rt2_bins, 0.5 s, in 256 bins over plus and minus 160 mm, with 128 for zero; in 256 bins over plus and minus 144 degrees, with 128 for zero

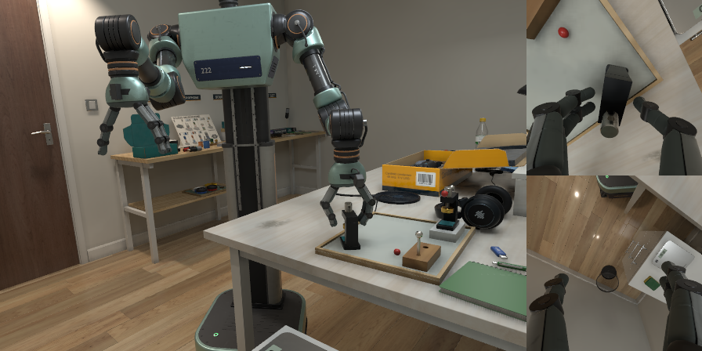R 615 -85 1037, 0 0 -100, 0 100 0, 126, tips 0 -75 146, 12 74 147, -12 74 147. L 456 373 824, -5 1 -100, 27 -96 -2, 54, tips 0 36 146, 12 -35 147, -12 -35 147. Base. Camera 1317 338 1108, -96 -19 -19, -18 98 -6

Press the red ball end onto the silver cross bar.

0 128 128 128 128 128 128 0 128 128 128 128 128 128 128 128 128 156 163 198 128 127 142 165 128 122 128 128 134 128 128 135 128 128 128 128
